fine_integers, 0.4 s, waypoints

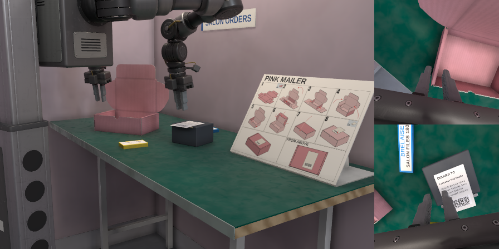R 459 -186 137, 17 -3 -98, -16 -99 0, 22. L 433 256 137, 17 5 -99, 25 -97 -1, 22. Base. Camera -680 -1086 338, 78 60 -18, 61 -79 0
45854,-18558,13667,31036,-2484,2712,2182,43346,25581,13726,-30774,-3978,-2659,2245,0,0,0

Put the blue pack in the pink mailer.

54788,-16151,11865,30377,-4993,3410,3900,46111,28750,20812,-29896,-9977,-2846,2245,4,0,3
